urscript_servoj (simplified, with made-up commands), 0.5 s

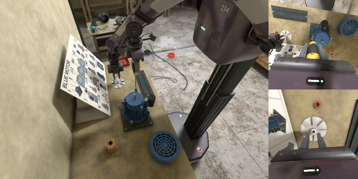R joints 75 36 -122 58 -48 9 30, 534 -337 64, 1 1 -100, -100 1 -1, 26. L joints 129 -8 -128 93 -44 37 15, 444 -66 360, -2 0 -100, -4 100 0, 33. Torso joints 910. Base. Camera 577 473 821, -14 -65 -75, -97 25 -3
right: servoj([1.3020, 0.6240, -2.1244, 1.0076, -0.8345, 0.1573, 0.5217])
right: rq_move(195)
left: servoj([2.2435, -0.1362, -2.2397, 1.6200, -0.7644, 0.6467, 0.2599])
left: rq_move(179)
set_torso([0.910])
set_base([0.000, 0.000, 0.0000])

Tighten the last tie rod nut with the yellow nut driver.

right: servoj([1.3036, 0.6245, -2.1241, 1.0091, -0.8360, 0.1568, 0.5223])
left: servoj([2.2611, -0.1462, -2.2612, 1.6322, -0.7472, 0.6422, -0.9151])
left: rq_move(255)
